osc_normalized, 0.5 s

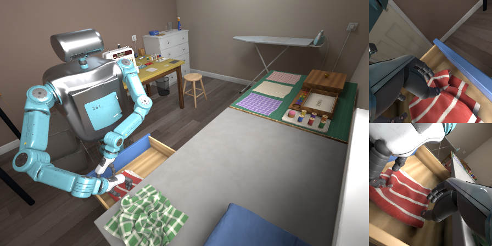R 535 -208 730, 0 8 -100, 3 100 8, 34, tips 15 22 124, 21 72 125, 4 72 125. L 406 -205 728, 0 8 -100, 2 100 8, 34, tips 15 -22 124, 21 -71 126, 4 -72 125. Base. Camera 1120 -372 1461, -55 60 -58, 77 63 -7

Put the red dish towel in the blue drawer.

[-0.016, -0.005, 0.204, -0.030, 0.008, -0.312, 0.07, -0.001, -0.028, 0.000, 0.000, 0.028, 0.000, 0.000, 0.027, 0.000, 0.026, 0.221, 0.370, -0.070, -0.013, 0.235, 0.10, -0.001, 0.017, 0.000, 0.000, -0.019, 0.001, 0.000, -0.019, 0.000, 0.000, 0.000, 0.000]
